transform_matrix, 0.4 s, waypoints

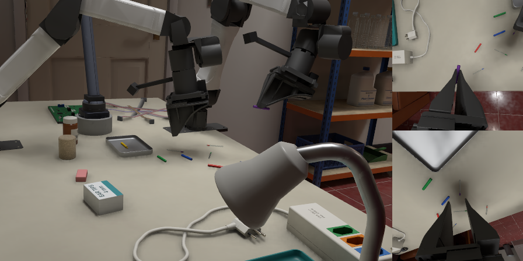R 238 128 58, 14 17 -98, -84 54 -2, 29. L 417 240 160, 13 -49 -86, -89 33 -32, 5. Camera 1100 -347 339, -82 51 -27, 51 86 7
right matrix: -0.518 -0.844 0.135 0.238 -0.827 0.535 0.172 0.128 -0.218 -0.023 -0.976 0.058; gripper: 0.029
left matrix: -0.444 -0.887 0.126 0.417 -0.806 0.334 -0.489 0.240 0.392 -0.318 -0.863 0.160; gripper: 0.005

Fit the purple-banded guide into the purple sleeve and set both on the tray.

right matrix: -0.648 -0.741 0.173 0.243 -0.716 0.671 0.193 0.145 -0.259 0.001 -0.966 0.052
left matrix: -0.457 -0.881 0.123 0.416 -0.797 0.344 -0.496 0.239 0.394 -0.325 -0.860 0.161; gripper: 0.000
